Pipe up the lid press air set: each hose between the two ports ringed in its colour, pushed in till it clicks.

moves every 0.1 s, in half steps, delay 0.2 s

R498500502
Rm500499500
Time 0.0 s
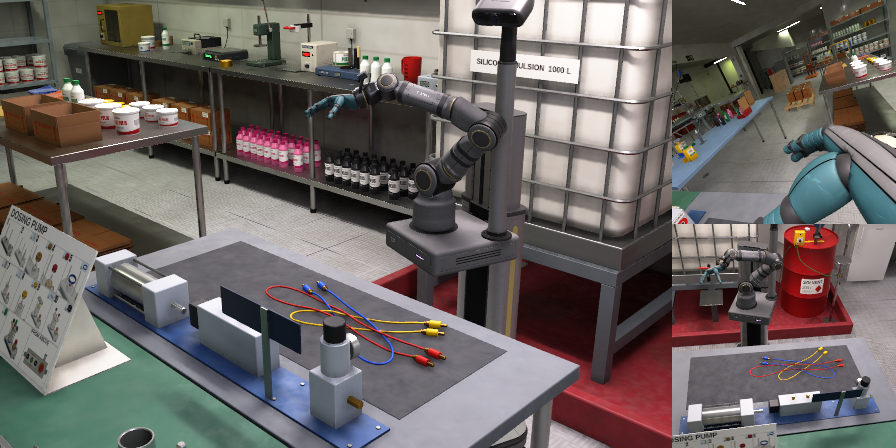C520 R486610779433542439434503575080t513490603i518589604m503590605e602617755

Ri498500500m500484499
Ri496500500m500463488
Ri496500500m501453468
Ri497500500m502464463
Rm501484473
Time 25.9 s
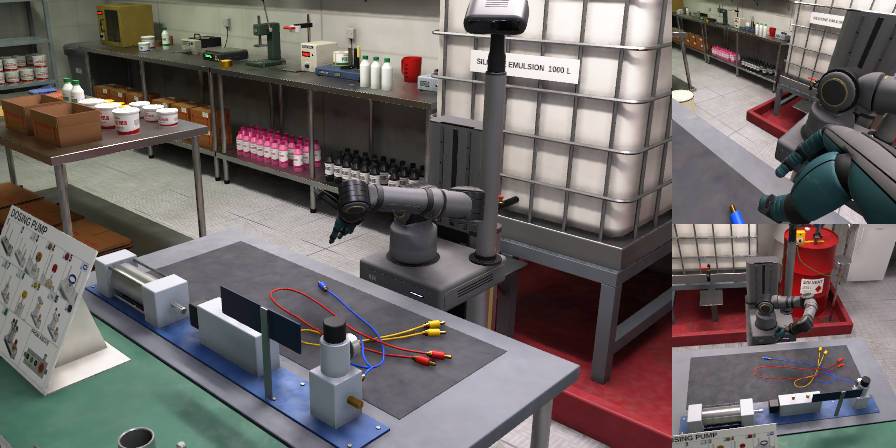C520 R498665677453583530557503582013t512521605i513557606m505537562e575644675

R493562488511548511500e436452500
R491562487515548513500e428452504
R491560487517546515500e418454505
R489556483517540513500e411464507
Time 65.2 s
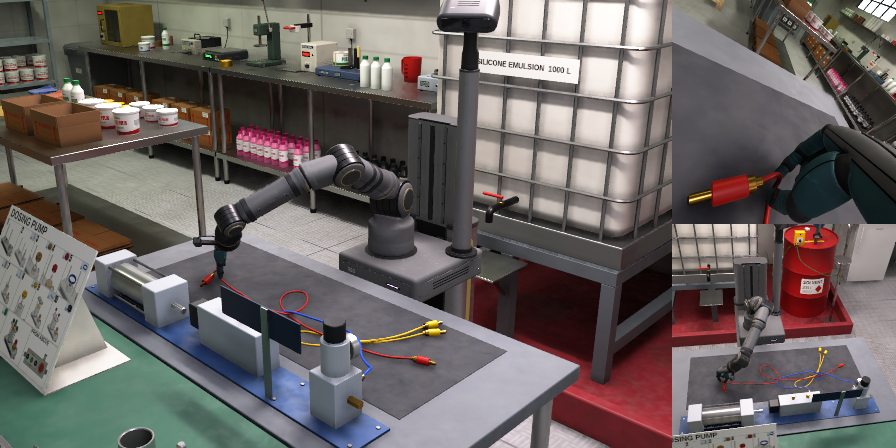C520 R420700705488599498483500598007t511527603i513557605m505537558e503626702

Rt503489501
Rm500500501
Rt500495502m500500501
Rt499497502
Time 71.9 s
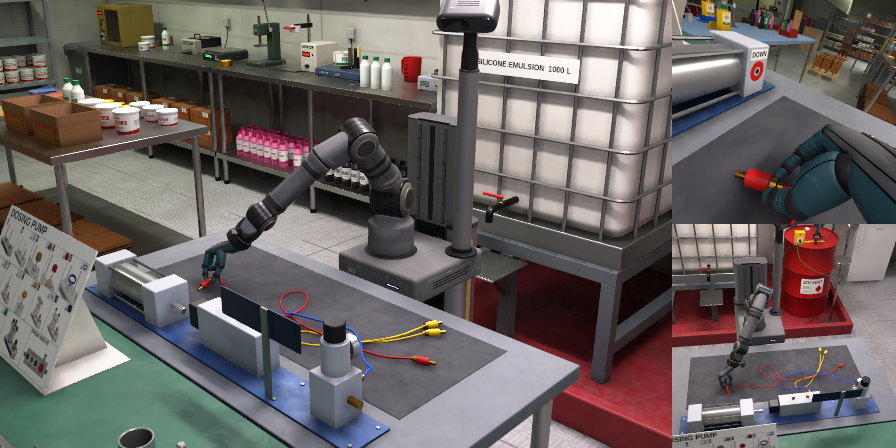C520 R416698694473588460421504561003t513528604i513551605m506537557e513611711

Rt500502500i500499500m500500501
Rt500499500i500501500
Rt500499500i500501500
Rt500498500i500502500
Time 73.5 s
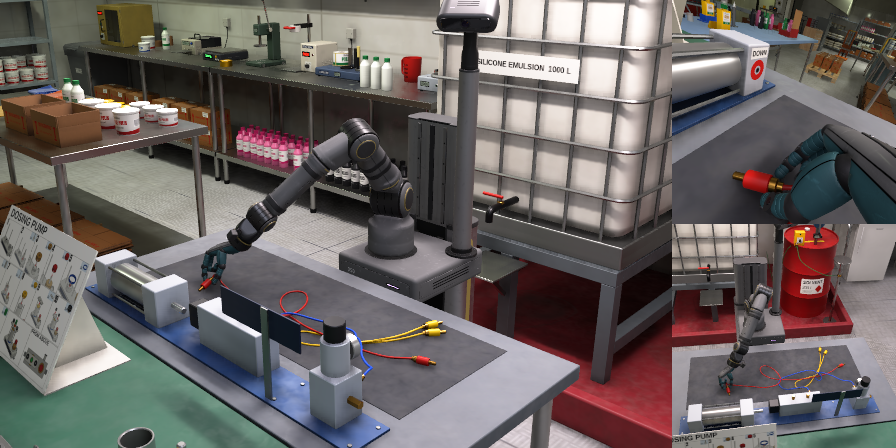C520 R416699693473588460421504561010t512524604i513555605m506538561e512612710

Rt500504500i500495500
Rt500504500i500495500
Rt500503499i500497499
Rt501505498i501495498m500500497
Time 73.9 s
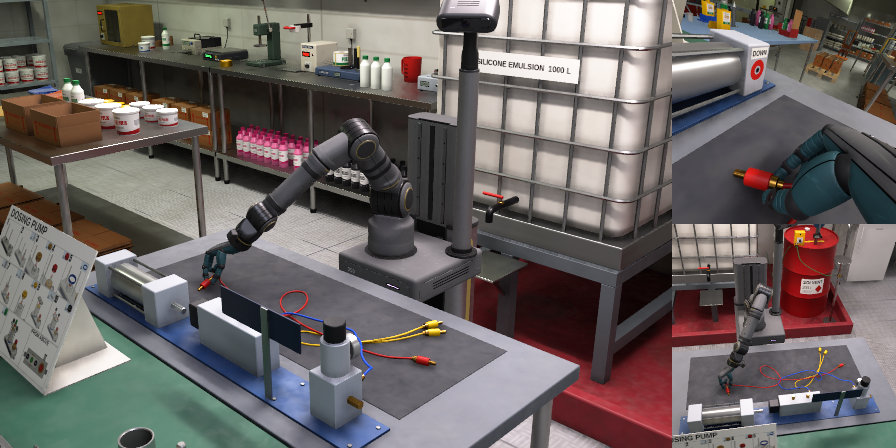C520 R416699693473588460421504561004t512527605i513551606m506537563e512612710

hold
Rt501508498i501493498
Rm500500497
hold
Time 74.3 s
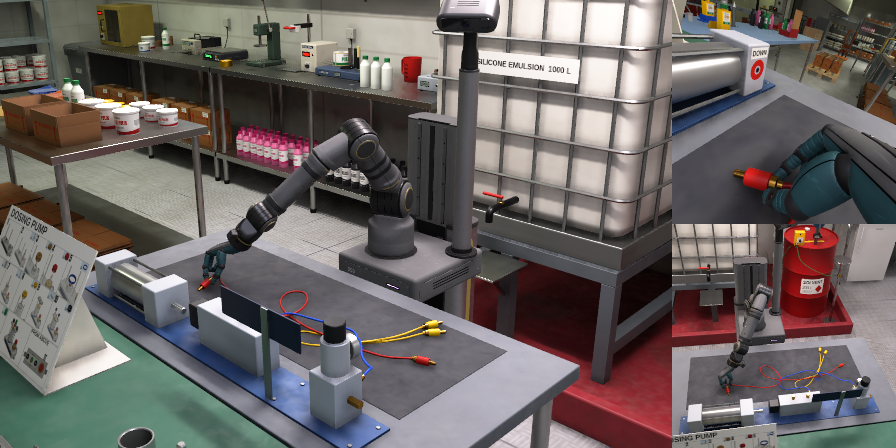C520 R416699693473588460421504561003t513528604i513550605m506537560e512612710

Ri501493498m500500497
Ri501492498m500500497
R498498502t500509497i501490497
R492484507t501514495i503485495m500500498
R485468515t501517494i503483493m500501498
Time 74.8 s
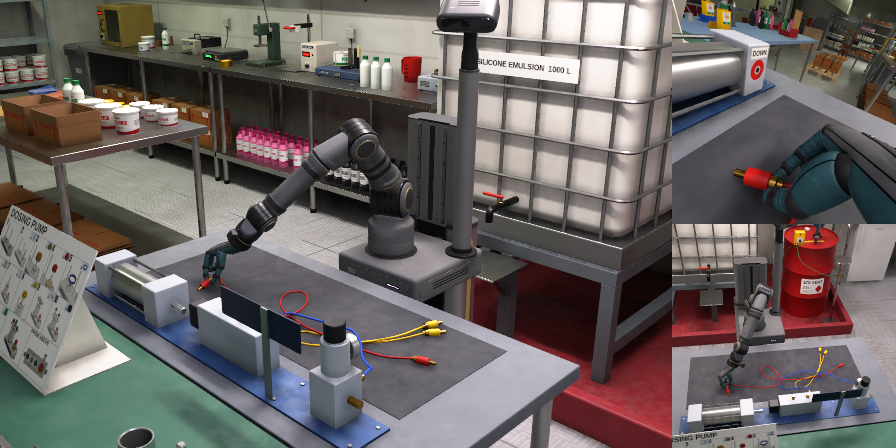C520 R416699693473588460421504561002t513529604i513550606m506537556e512612710

R468460526498502502500t502518494i503483493
R454460535496506506500m500501498
R441468542491508509500t502518493i503483493
R433476546491510511500t502513495i502488495
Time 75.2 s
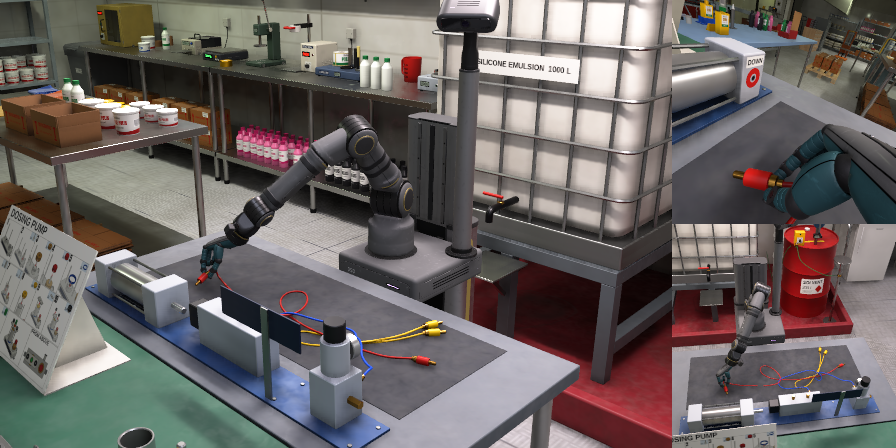C520 R413695696473588460421504562000t513533603i514544604m506538554e512610713

R429482548489512513500
R429488550489512513500t500499502i499502502m499498510
R429490550489512513500t500500502i497501502
R427490550489512513500t500501501i497499501
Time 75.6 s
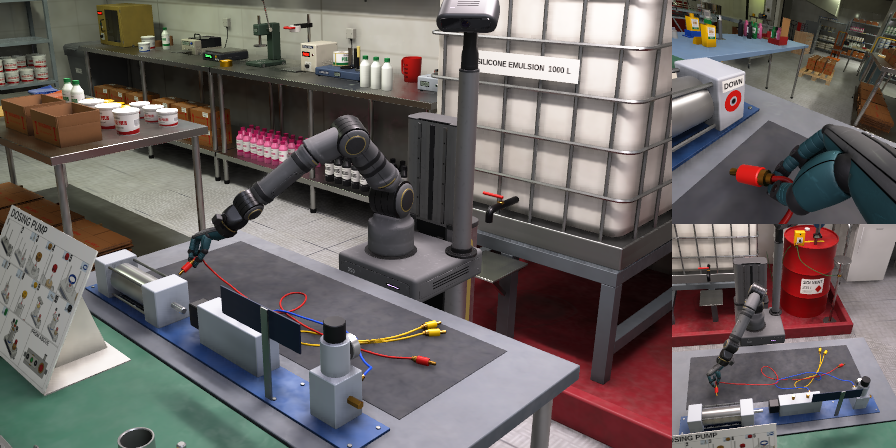C520 R403691702466584458424502566000t512536603i517542604m506538553e507611716

R427492548489512513500t501505500i500495499
R427494544489510513500t501507499i501494498
R446496531493508510500i501497499
Rt502511496i502490496m500500498
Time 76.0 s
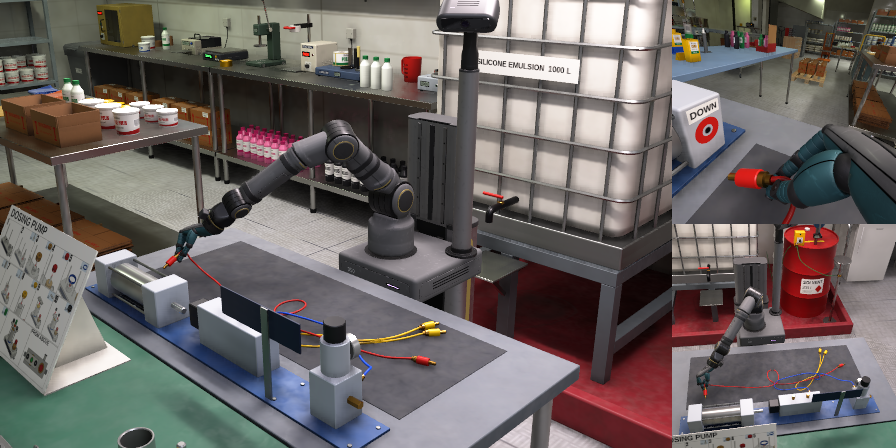C520 R392689710457579456429501570000t512534605i514544606m505536563e500614718

Rt503518493i503483493
Rt502515494i502485494m500500497
R498498502t502510496i501490496
Ri501490496m500500497
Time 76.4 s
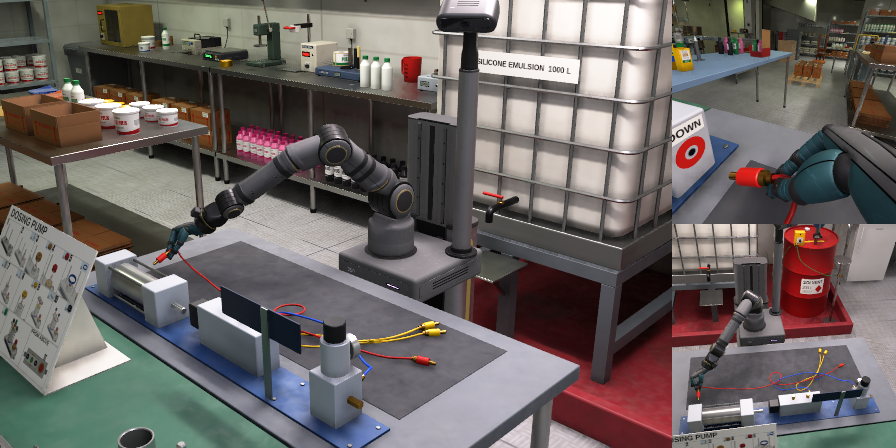C520 R386689713454576455431500572000t511536605i515543605m505537562e496617719

hold
Rm500500497
R500500500i502491497
R502510502500500498500t502509497i501492497m501500497
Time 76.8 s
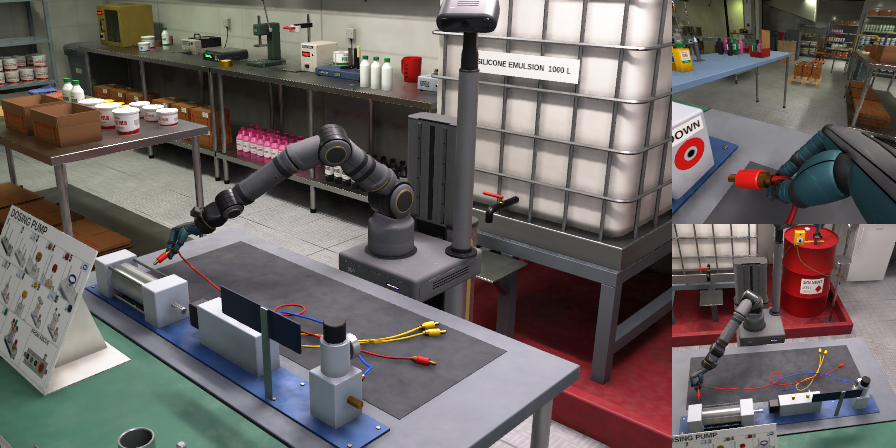C520 R386689713454576455431500572000t511535605i514542605m505537559e496617719

R504522506502500494500t502508498i501493498
R505536510505498490500m500500498
R505542514505498488500t503508498
R505544514505498488500i501494498
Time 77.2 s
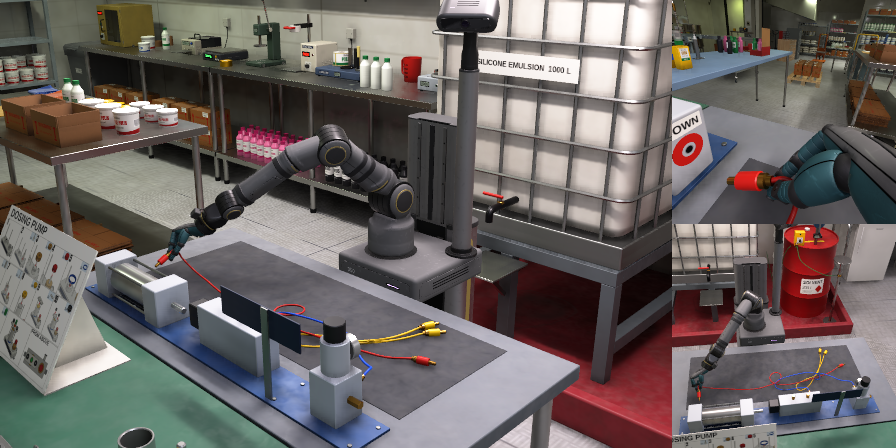C520 R386691713455577455431501572000t511534605i514542605m506537556e496617719

R505542514505498490500i501494498m500500501
R505532510504498492500t502504499i500497499m500500502
R504520506t502496499i499505500m500500504
Rt502488499i499513500m500500505
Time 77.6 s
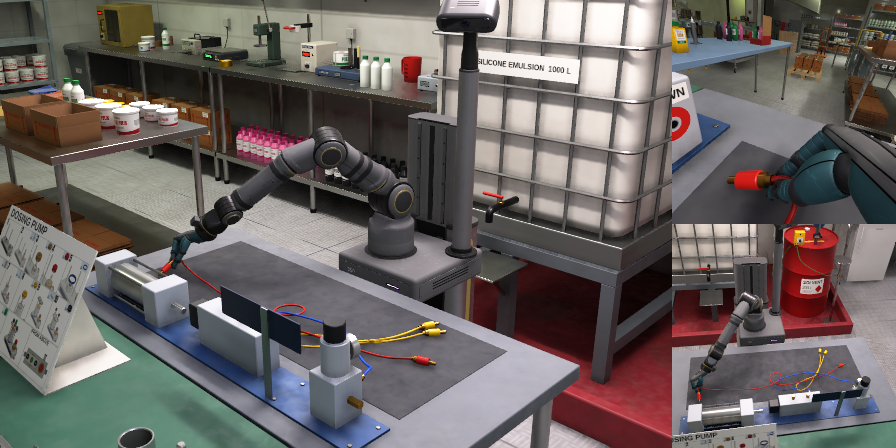C520 R387698716460581457430503571000t511535605i514542605m505537555e493619720

Rt502488499i499515500m500500505
hold
Rt500494500
Rm500500501
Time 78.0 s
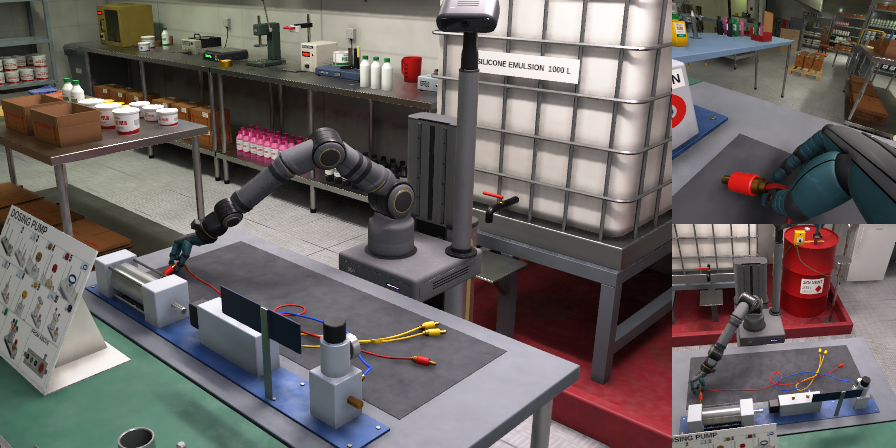C520 R388699716461582458430503571008t513524604i513553606m505537561e492620721

Rt500499500
hold
hold
hold
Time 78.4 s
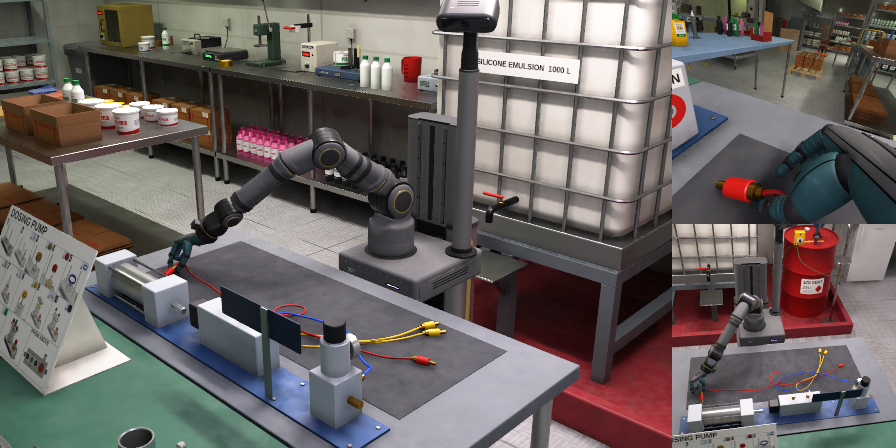C520 R388700716461582458430503571014t513521604i513558605m505537562e492620721

R508498493504500496500
R517498483508500493500
R520496473511500489500
R516496469513500487500
R510494475
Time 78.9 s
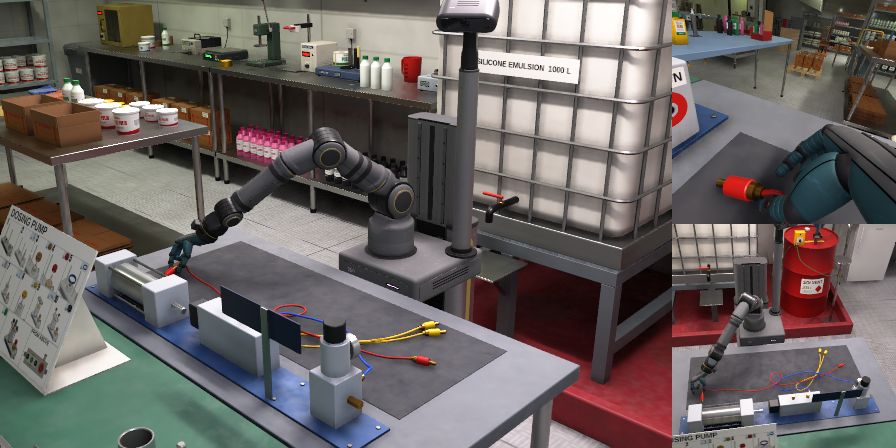C520 R389699715462583459430503571014t513521604i513558605m505537562e493619720

R505496484
hold
hold
hold
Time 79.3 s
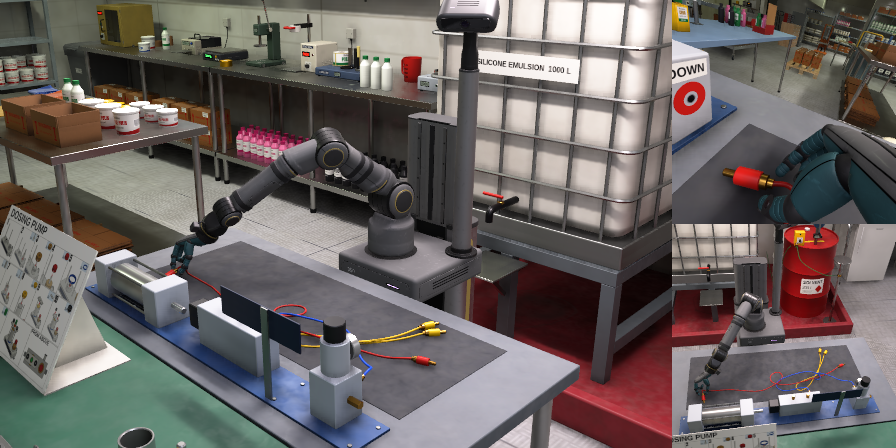C520 R391699711467587464430503571013t513521604i513558605m505537562e494619719

R496500498498494502500t500502500i500498500
R492500494494486504500t500504499i500496499m500500499
R491500491492480507500t500502500i500498500m500500499
R489500489492478507500t500502500i500498500
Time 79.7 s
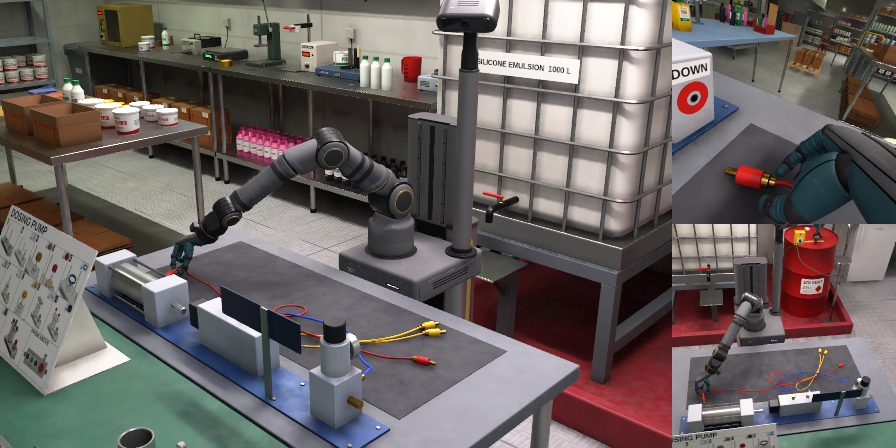C520 R391699711467587463429503570012t513522604i513557605m505537562e494619719

R492500494494484508500t500505499i500495499m500500498
R494500496t499500500i500499500m500500501
Rt500499500i500501500
hold
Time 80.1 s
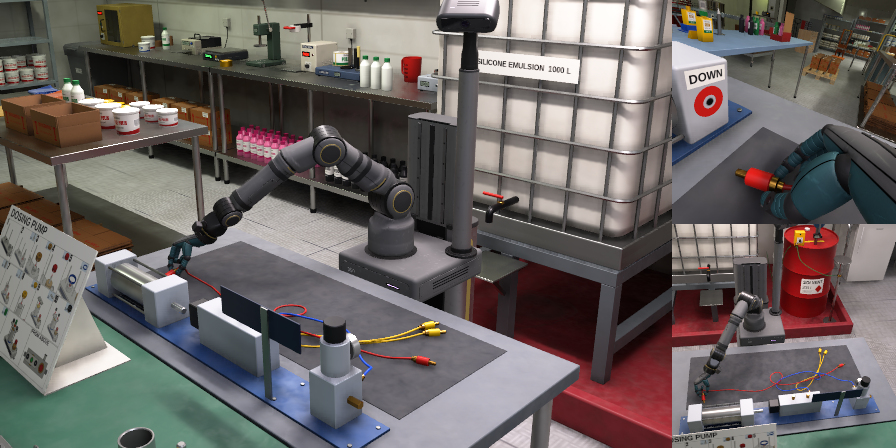C520 R389699709468584456422503563006t513526604i513553605m505537561e492618723

hold
Rt500501500i500498500
Rt500504500i500496500
hold
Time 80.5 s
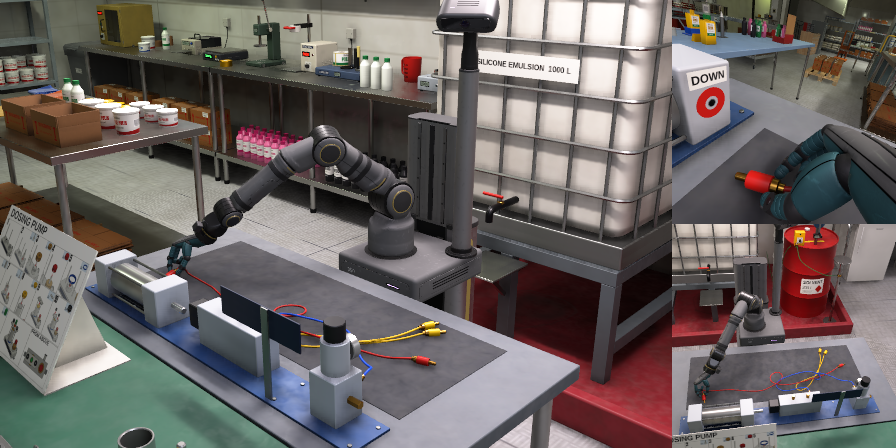C520 R389699709468584456422503562009t513524604i513555605m505537562e492618723

Ri500496500
Rt499500500i500499500
Rt500502499i500497499m500500498
Rm500500497
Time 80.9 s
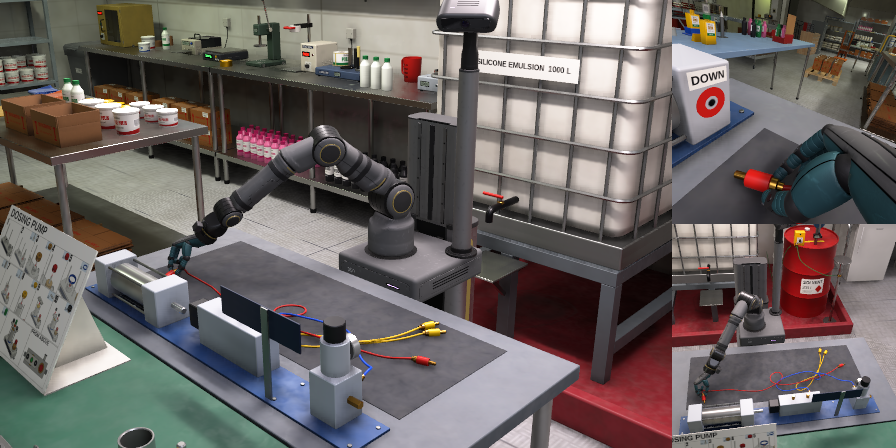C520 R389699709468584456422503562005t513526604i513551605m505537562e492618723

Rt501504499i501496499
Rm500500497
hold
Ri500497499m500500498
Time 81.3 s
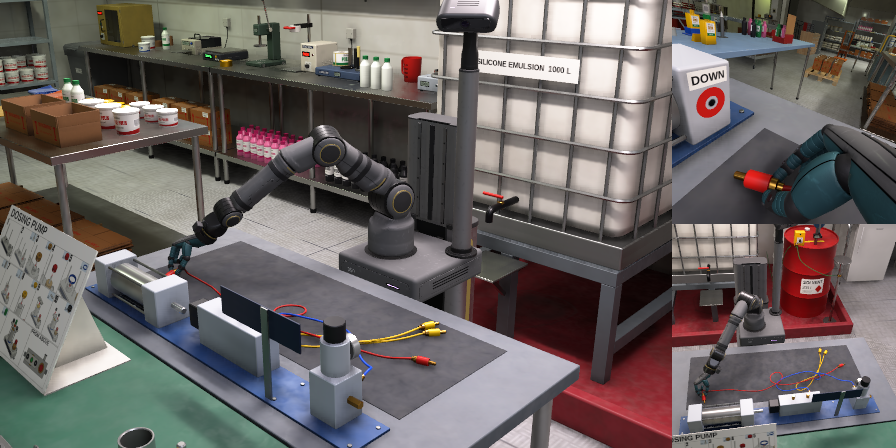C520 R389699709468584456422503562004t513527604i513550605m505537560e492618723

hold
hold
R494486498498502502500t501506499i501495499m500500499
R486474495496506504500t501507498i501494498m500500498
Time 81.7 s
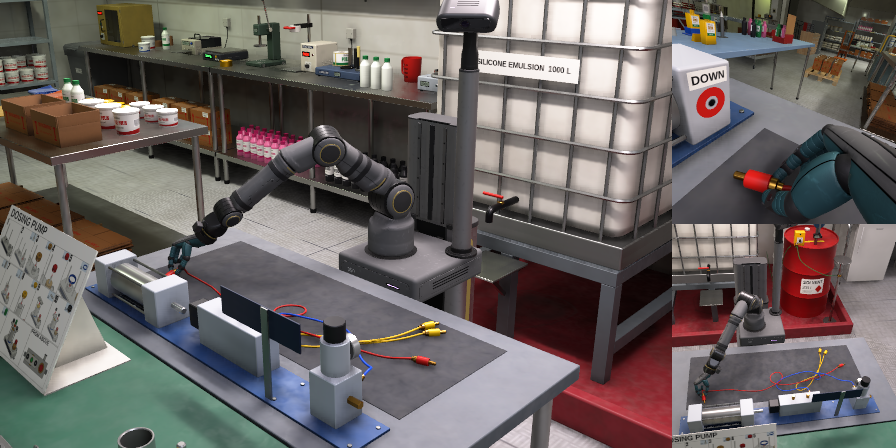C520 R389699709468584456422503562004t513527604i513550605m505537558e492618723

R478460493491512509500i501493498m500500497
R475456490487520515500t501507498
R467460488483526521500m500500498
R459466483483526523500m500501498
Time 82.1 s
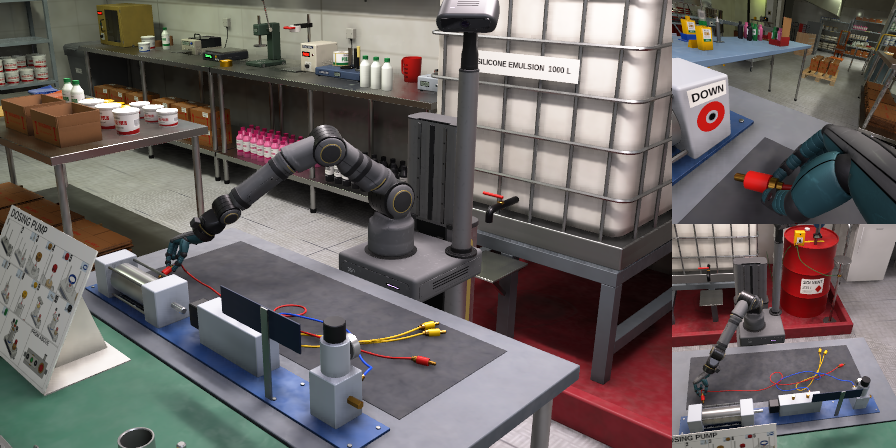C520 R387695708464582455424503565003t513527604i513550605m505537555e492618723

R455474483485520519500
R457482483491512513500t500508498i501493498
R469490488
hold
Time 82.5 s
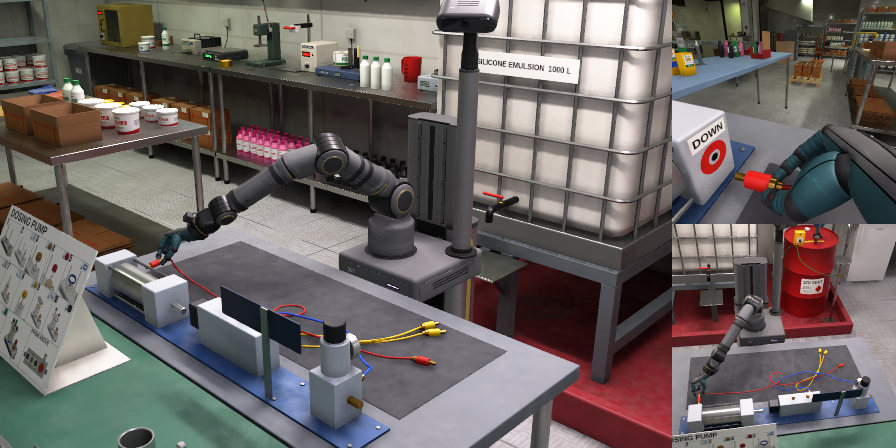C520 R381690706450573453432501574004t513527604i513550605m505538553e494622715

hold
hold
hold
R498502498496500504500
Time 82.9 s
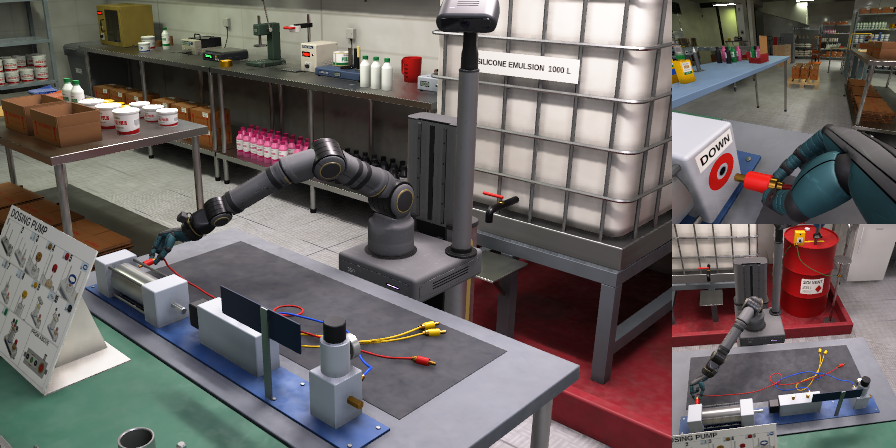C520 R378689705448571453434500575003t513528604i513550605m505538553e492625714

R494502496492500507500
R492504496489500511500
R492502494489500511500
R494502496491500509500
hold
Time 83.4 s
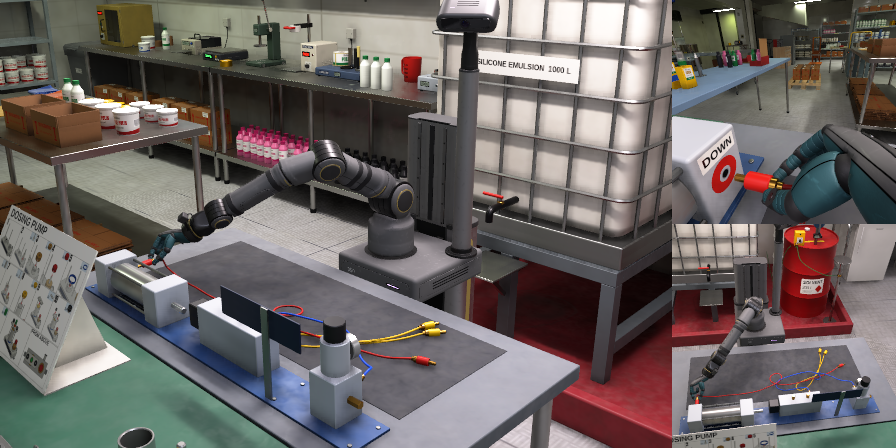C520 R377689704445568451434501575003t513528604i513550605m505538553e492626713

hold
R500500500
hold
hold
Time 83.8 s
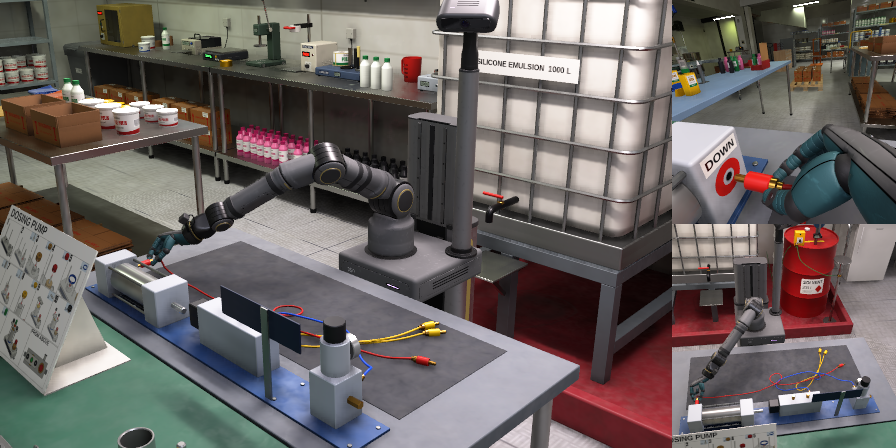C520 R376690704443564449434501575003t513528604i513550605m505538553e492627711

R498500498
R496500496498500502500
R494500494
R494500494
R492500494
R492498494
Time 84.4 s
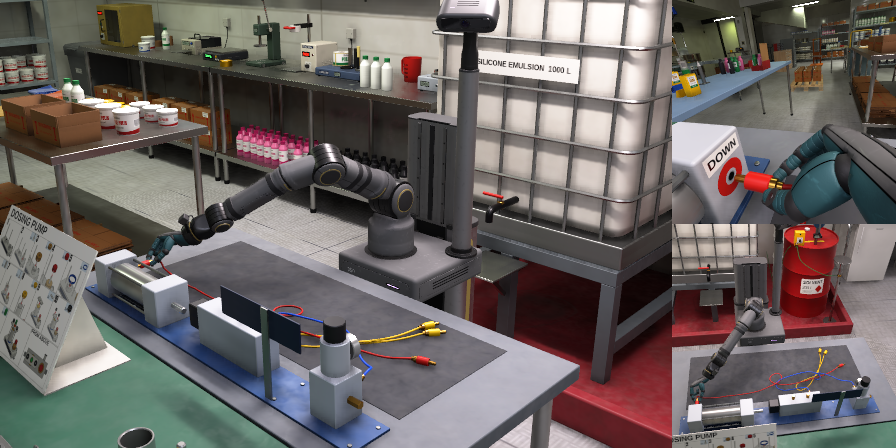C520 R376690703443564448434501575003t513528604i513550605m505538553e492628711

R492498494
R492498494
hold
hold
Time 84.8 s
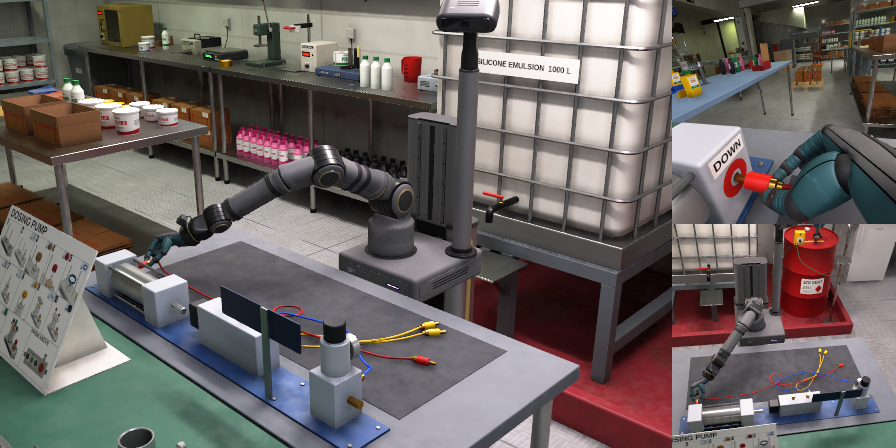C520 R375690702443563448434501575003t513528604i513550605m505538553e491629711

Rt502508498i501492497
Rt503510497i502490496
Rt503511497i502489496
Rt503513496i502489496
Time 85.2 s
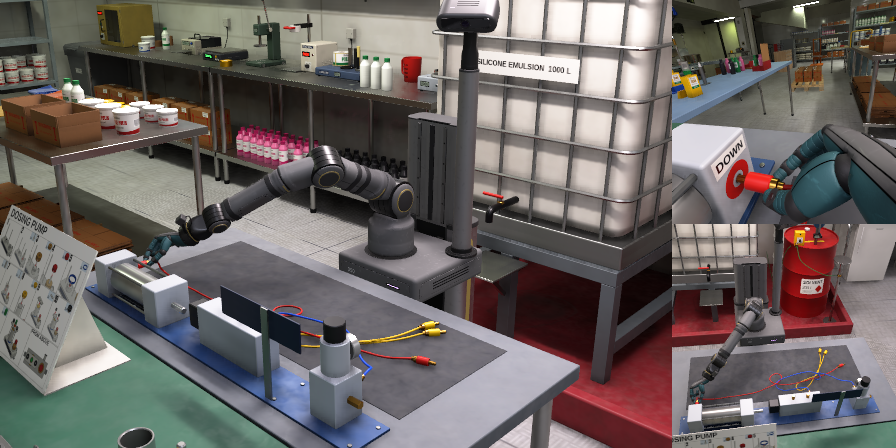C520 R374689702442563448434501575003t512528604i513550605m505538553e491629711

R498500498t503516495i502486495
R495500492t504525489i504477489
R491500483t505529486i506473485
R489500477i506472485
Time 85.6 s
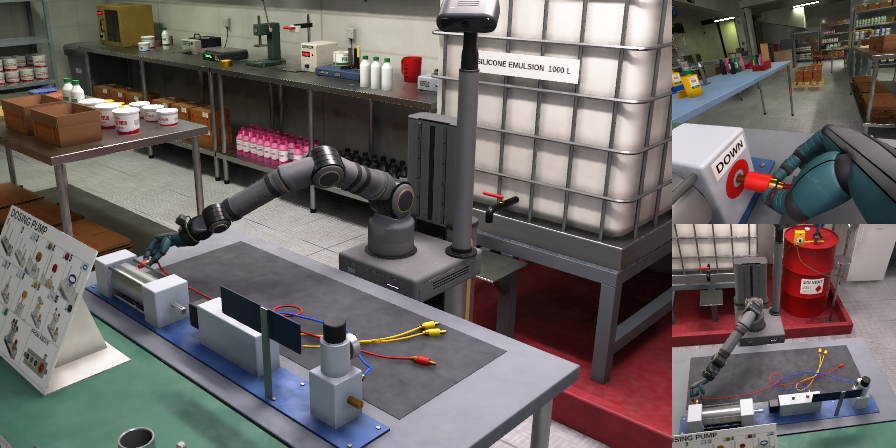C520 R374689702443563448434501575002t513528604i513549605m505538553e491629711

R488500471i506471484
R488500467
R488500467
R490500465
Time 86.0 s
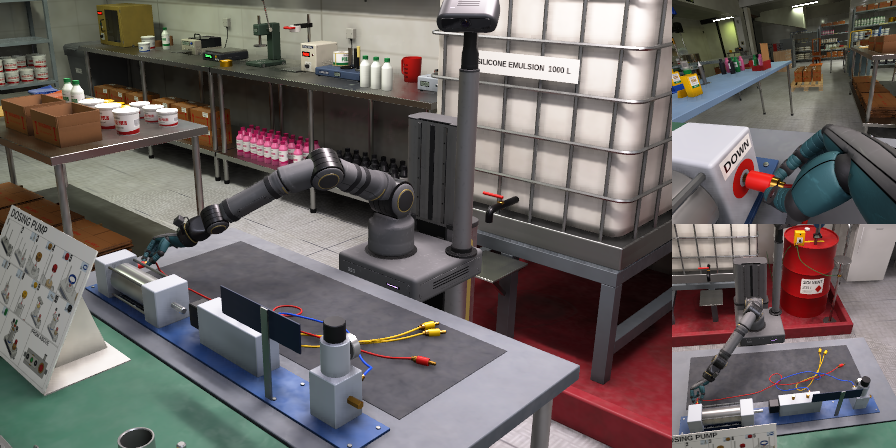C520 R373690700442564449434501575001t512530604i513549605m505538553e491631710

R490500463t504528486
R490500465
R490500469
R491500477
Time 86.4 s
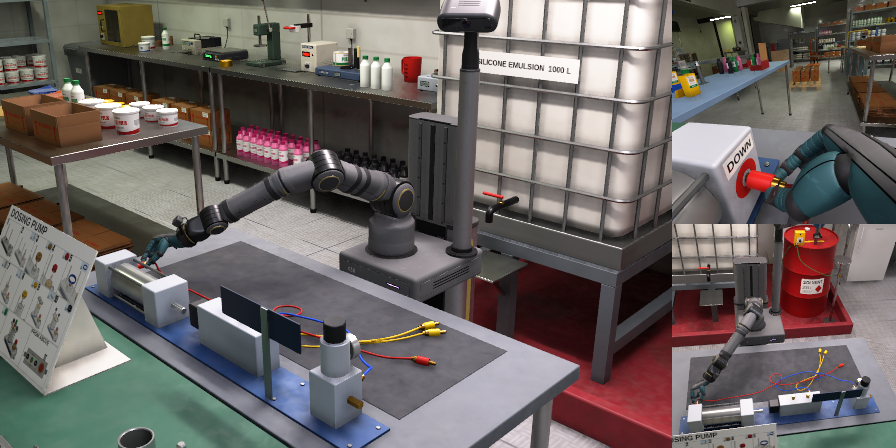C520 R373690699442564450435501576001t512530603i513550605m505538553e490632710

R495500486
R496500496
R498500502
R498500502
hold
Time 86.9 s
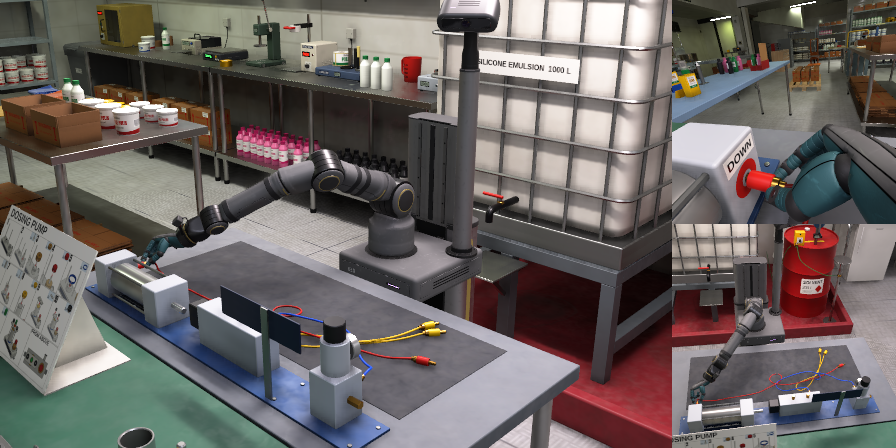C520 R373690700442564449435501576001t512530603i513550605m505538553e491631710

hold
R500500498
hold
hold
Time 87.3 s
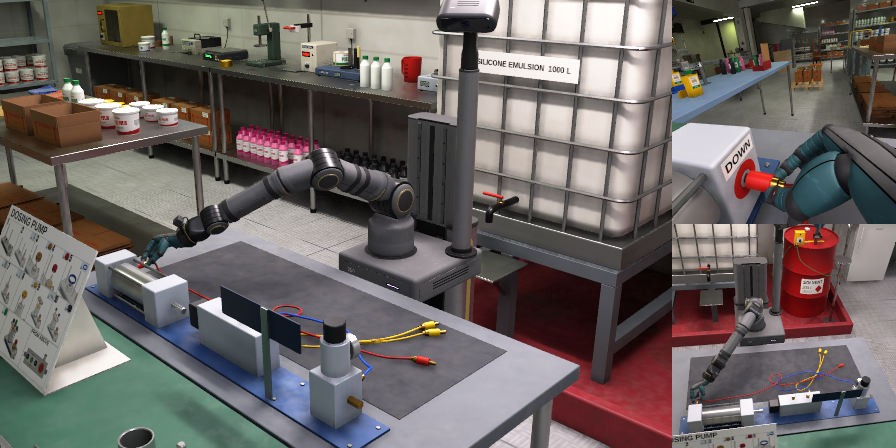C520 R373690700442563448434501575001t512530603i513550605m505538553e490631710

hold
R498498494500498498500
R495498486
R491498475
R490498467
R490498461
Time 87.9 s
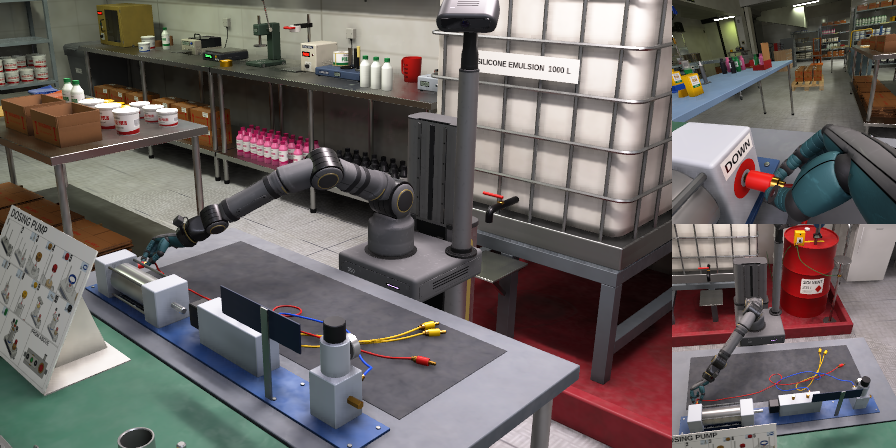C520 R373690700443564448434501575001t512530603i513550605m505538553e490630711

R490500461
R490502463500496502500
hold
hold
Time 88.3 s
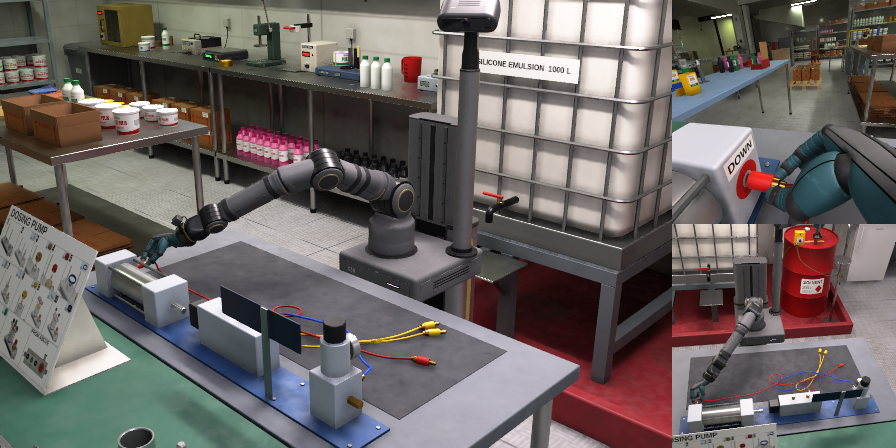C520 R373689699443565450435501576001t511531603i513550605m505538553e490631710

R494500472
hold
R494500474
R495500482
R497500490
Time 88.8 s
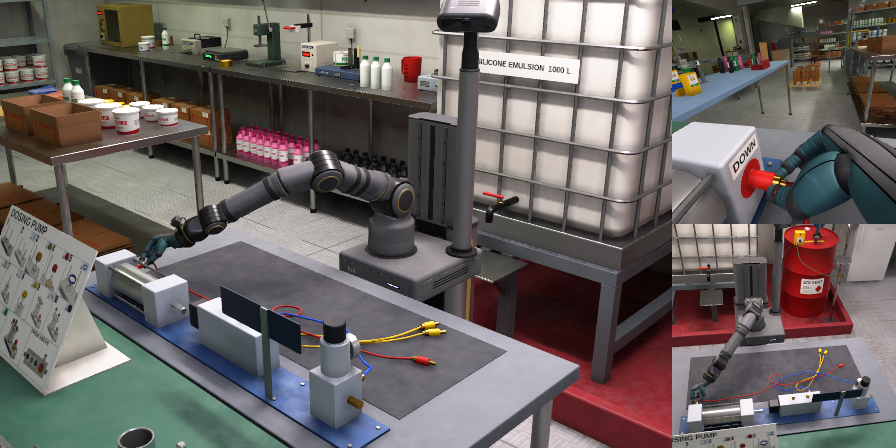C520 R373689699443565450435501576000t511532603i513552606m505538553e490632710

R500502500
R502502508
R502502508
hold
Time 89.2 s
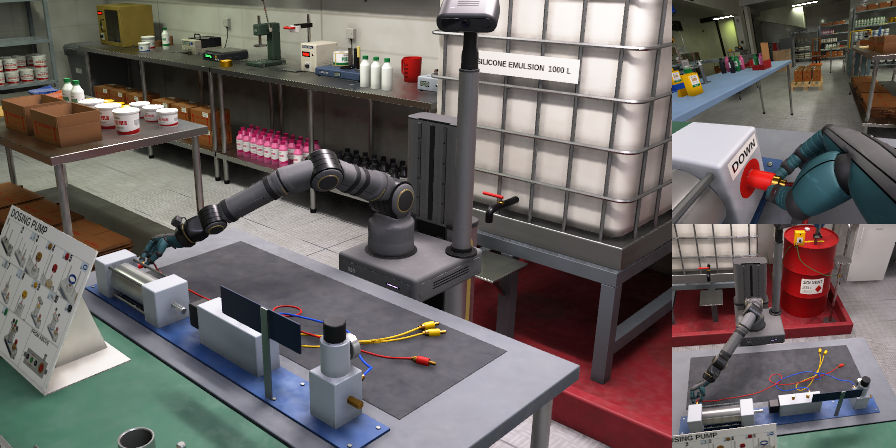C520 R373689699443564449434501575000t512532603i513552605m505538553e490631710

hold
hold
R500500502t502521490i504476489
R500496502t500507497i501492497
R507480508t500499500i500501500
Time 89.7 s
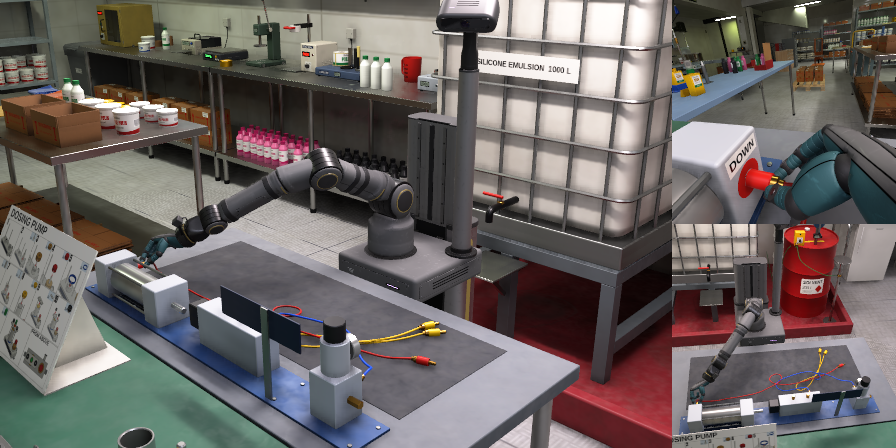C520 R373690699443564448433501574001t513531603i513551605m505538553e490631711

R519462515i499501500
R545440517500496500500t500499500i500502500
R570430506500490500500t500497500i500503500m500500501
R595440480500478498500t500493501i500505500m500498503
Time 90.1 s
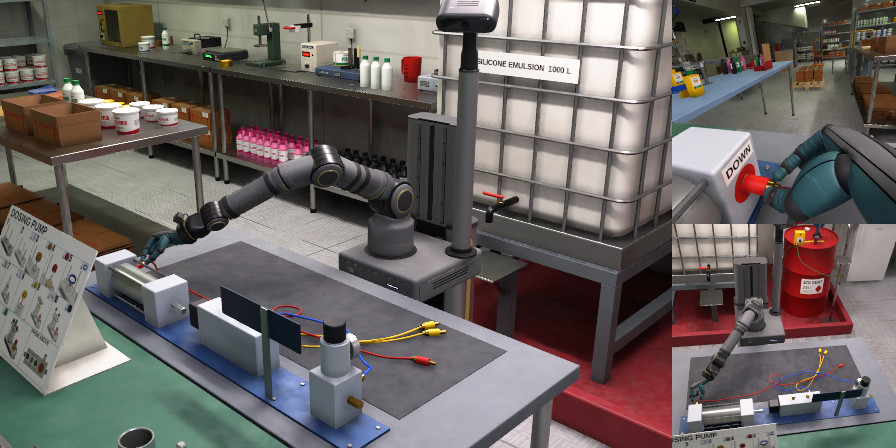C520 R374687701443564448433501574003t513530603i513552606m505538553e491629712

R611458455500468498500t500493501m500499503
R620478433500460498500m500499506
R623490421502454498500m500500505e568438534
R623496415502452498500m500500505e562446536
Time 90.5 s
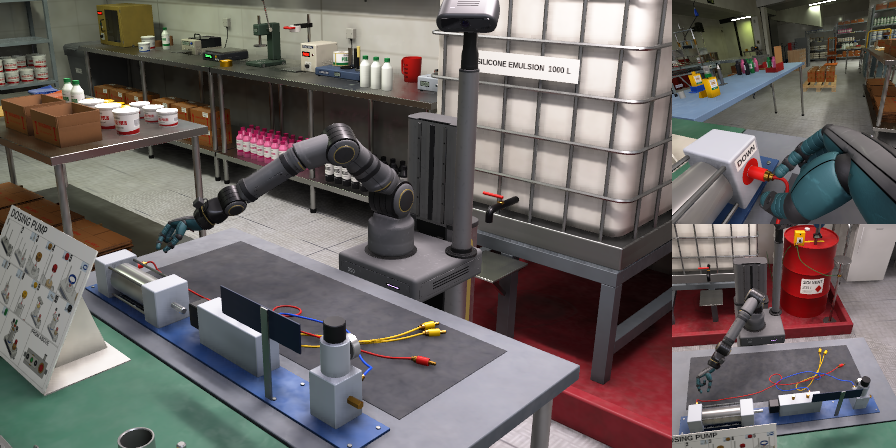C520 R388678698449564442425501567010t513523604i513557605m505536556e501616715

R624498413502450496500m500500502e556454539
R624500413502450496500m500500502e547458543
R624500413502450496500
R624500411502450498500
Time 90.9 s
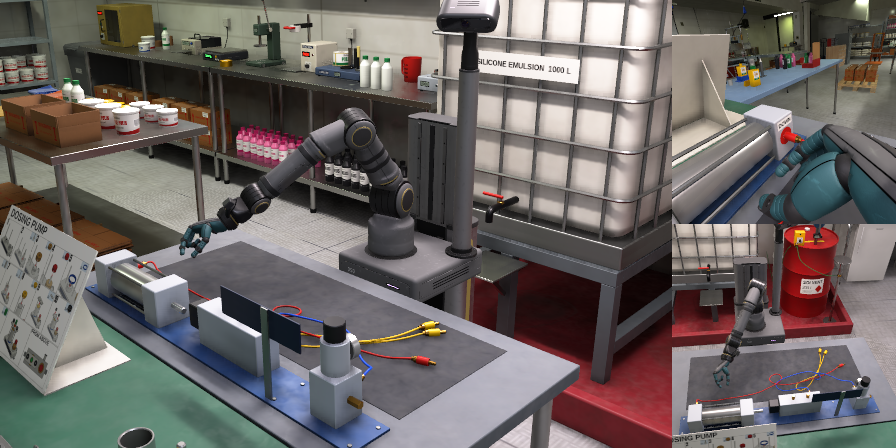C520 R408677685465565432411501546012t513522604i513557606m506536561e511607720

R624500413502450498500
R624500413502450498500
R624500413502450498500
R622500413502450498500
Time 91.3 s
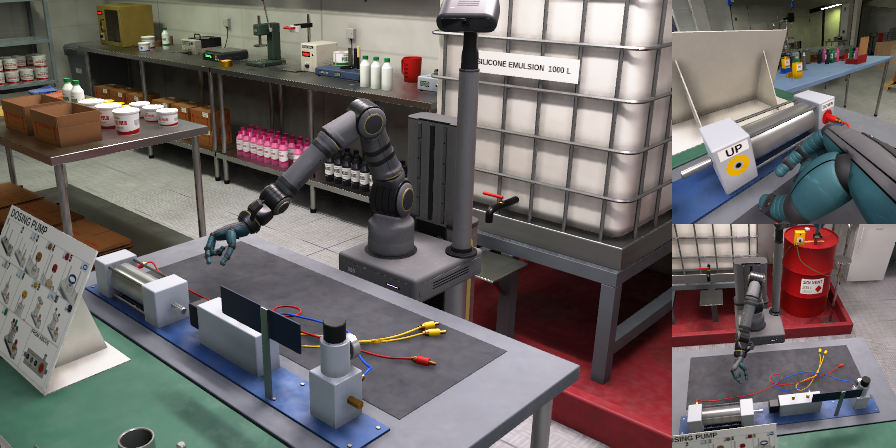C520 R427677671485566427402502522012t513522604i513557606m506536562e517602726

R622500411502450498500
R622500411502450498500
R622500411502450498500
R622500413502450500500
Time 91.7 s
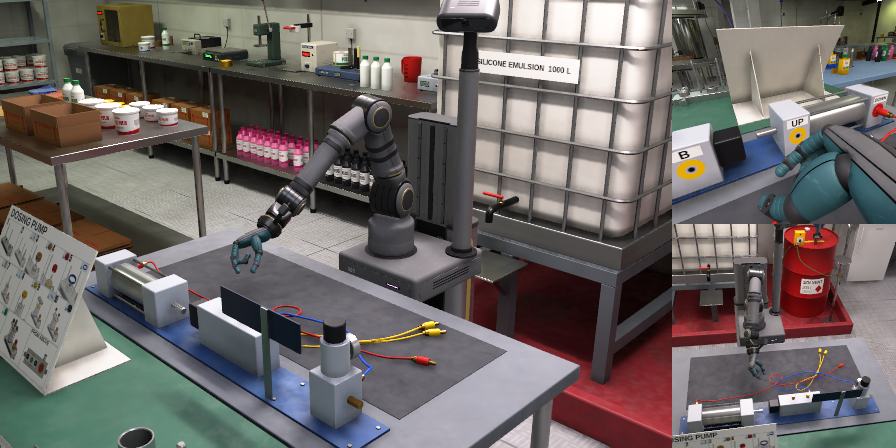C520 R447677657505567426400502496012t513522604i513557606m506536562e521599730

R622500411502450500500
R622500411502450500500
R622500411502450498500
R622500411502450498500e506508472
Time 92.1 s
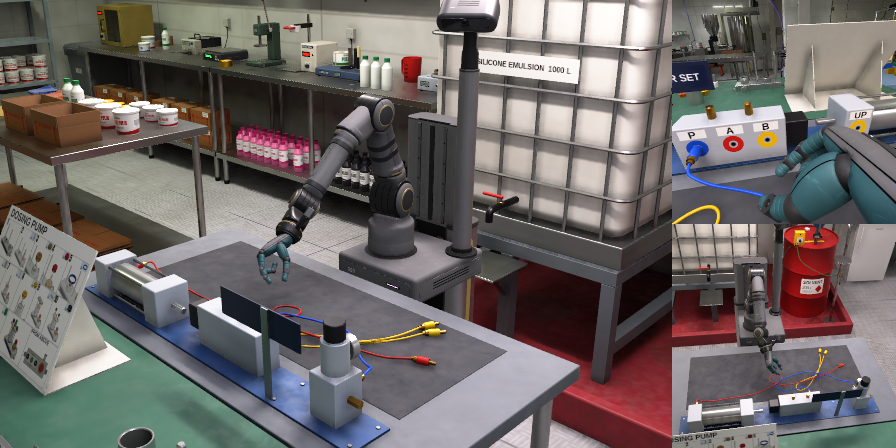C520 R466677644524568431405502470012t513522604i513557606m506536562e523599731

R622500411502450500500
R624502411502450500500
R622502411502452500500
R622506411502452500500
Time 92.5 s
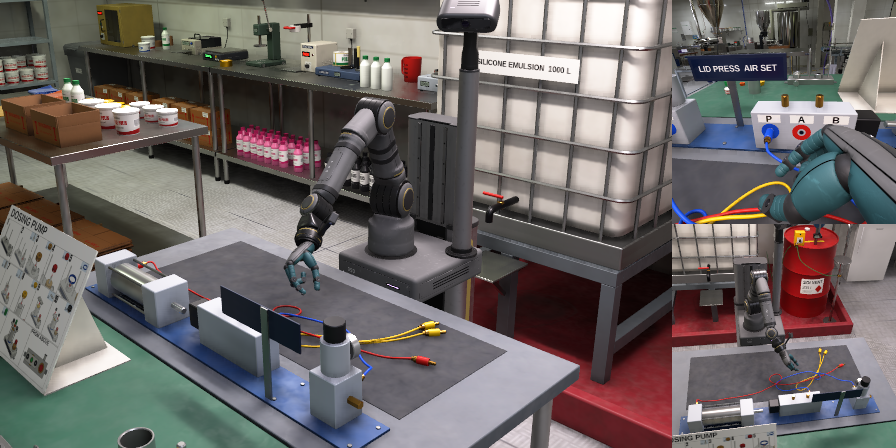C520 R486677630541569441416503446012t513522604i513557606m506536562e524600727

R622510411502452500500
R622518411502452500500
R620524413500454500500
R615530417500462500500
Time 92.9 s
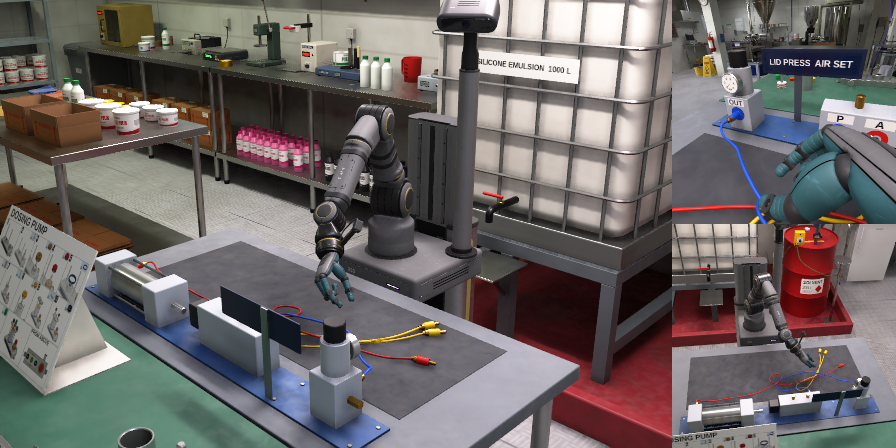C520 R505678617554570454433504426012t513522604i513557606m506536562e523603720

R607532422500470500500
R590528435
R569522452
R542514471
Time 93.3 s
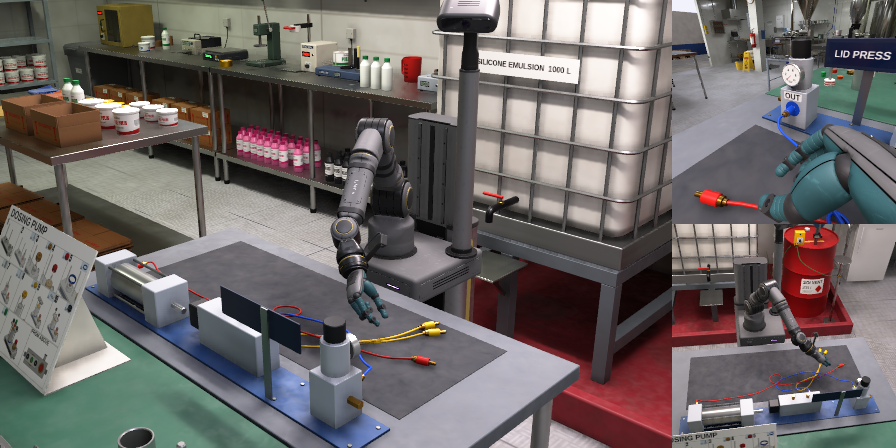C520 R524683604563571467450504414012t513522604i513557606m506536562e523609709

R521506485
hold
hold
hold
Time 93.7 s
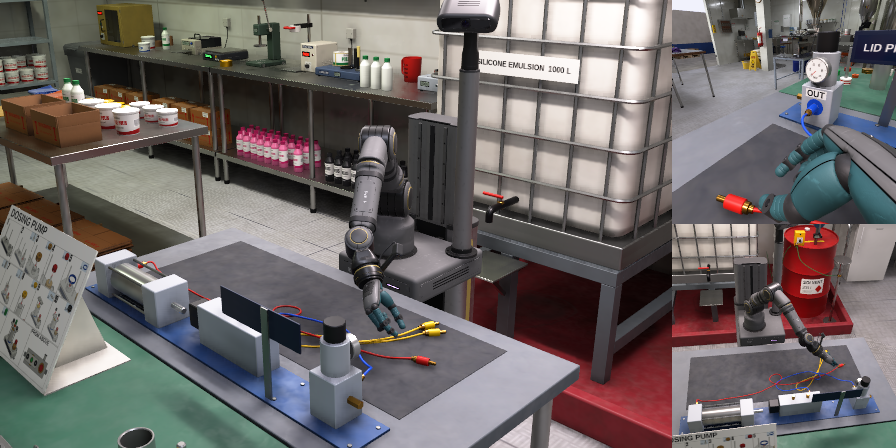C520 R531686599563571468451504413012t513522604i513557606m506536562e524613704

hold
hold
hold
R496498504
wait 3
